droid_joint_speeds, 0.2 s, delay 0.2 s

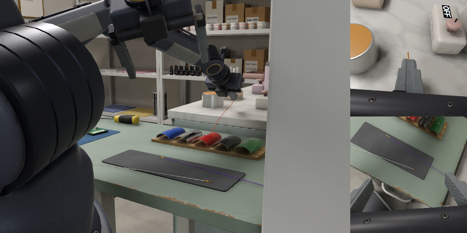R joints 53 -47 67 134 59 46 101, 324 -28 250, 50 38 -77, 77 -60 21, 110. L joints 1 69 -14 40 -53 22 54, 838 331 103, 76 30 -58, 37 -93 0, 0. Torso joints 534. Base. Camera 10 -495 279, 56 80 -21, 82 -58 -1

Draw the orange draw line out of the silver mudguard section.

[0.00, 0.00, 0.00, 0.00, 0.00, 0.00, 0.00, 0.00, 0.05, 0.10, 0.17, -0.43, 0.10, 0.17, -0.32, 1.00, 0.000, 0.000, 0.000, 0.00]
